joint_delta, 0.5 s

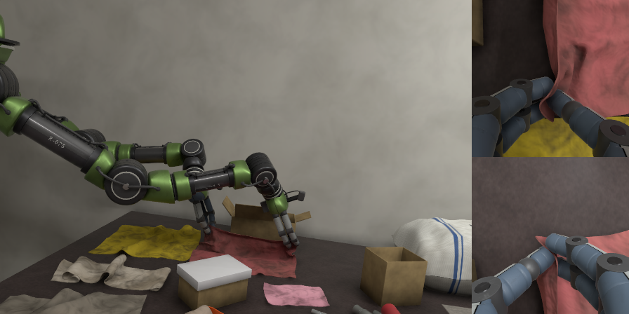R joints 20 51 52 26 -67 102, 819 -469 62, 29 -34 -89, -70 -71 4, 0, tips 0 -5 146, 12 5 148, -12 7 148. L joints -36 58 39 46 -84 74, 639 -300 63, 24 -30 -92, -71 -71 5, 0, tips 0 5 147, 12 -6 147, -12 -7 148. Torso joints 346. Camera 80 -1264 444, 54 83 -14, 84 -54 8

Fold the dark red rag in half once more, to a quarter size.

R528486530563467477500t500512495i500489495m500491496 L467479552446508556501t500488494i500508497m500511496
